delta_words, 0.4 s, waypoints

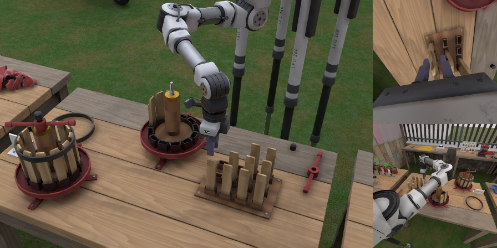R 74 824 927, 0 100 1, 37 -1 93, 28. Base. Camera 1016, 0 62 78, 100 1 0

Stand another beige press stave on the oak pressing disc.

R left 1 down 43 near 17 cw 1 B500500500
